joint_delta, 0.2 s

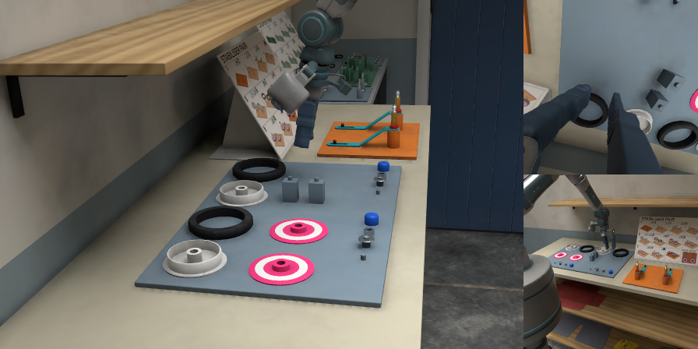R joints 34 53 92 6 25 -19, 573 -347 105, 17 -6 -98, 34 94 0, 33. Torso joints 320. Base. Camera 818 1022 536, -10 -93 -34, -99 13 -5

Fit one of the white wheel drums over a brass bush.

R454533452490494555500 B500500500
